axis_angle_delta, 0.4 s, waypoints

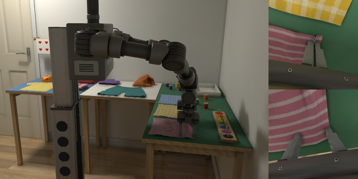R 550 -114 773, -1 0 -100, 99 -15 -1, 56. L 578 85 773, 1 0 -100, 99 -15 1, 2. Base. Camera 315 -1356 1332, -3 97 -25, 100 4 1

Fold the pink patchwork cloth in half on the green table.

right position: 0.0 0.0 -0.3; rotation: 0.53 -0.80 -0.29 0.3; gripper: 5.1
left position: -0.1 0.0 -0.4; rotation: -0.28 0.95 0.14 1.1; gripper: 0.0
base: 0.0 0.0 0.0
